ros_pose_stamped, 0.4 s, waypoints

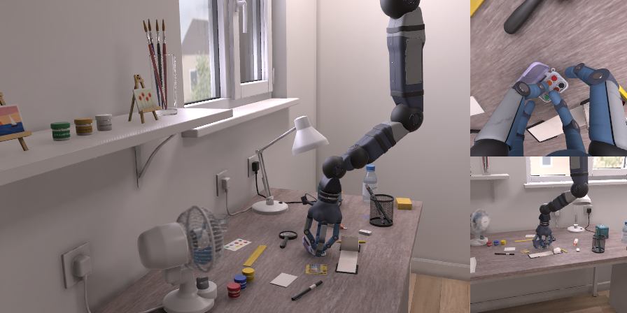R 147 182 23, 15 10 -98, -82 -55 -18, 6, tips 0 -10 147, 47 0 147, 0 12 146, -47 0 147. Base. Camera -613 1349 599, 67 -71 -20, -73 -68 -3
pose: {position: {x: 0.1475, y: 0.1816, z: 0.0232}, orientation: {x: -0.879, y: 0.468, z: -0.041, w: 0.079}}
gripper: {position: 0.0057}
thumb: {thumb_x: 0.0000, thumb_y: -0.0101, thumb_z: 0.1466}
index: {index_x: 0.0469, index_y: -0.0004, index_z: 0.1465}
middle: {middle_x: 0.0001, middle_y: 0.0116, middle_z: 0.1460}
ring: {ring_x: -0.0471, ring_y: -0.0003, ring_z: 0.1470}
base: {forward: 0.0000, left: 0.0000, turn_left: 0.000}

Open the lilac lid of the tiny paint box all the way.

pose: {position: {x: 0.1455, y: 0.1792, z: 0.0203}, orientation: {x: -0.880, y: 0.468, z: -0.041, w: 0.077}}
gripper: {position: 0.0068}
thumb: {thumb_x: 0.0000, thumb_y: -0.0102, thumb_z: 0.1470}
index: {index_x: 0.0470, index_y: -0.0004, index_z: 0.1465}
middle: {middle_x: -0.0009, middle_y: 0.0115, middle_z: 0.1479}
ring: {ring_x: -0.0469, ring_y: -0.0001, ring_z: 0.1474}
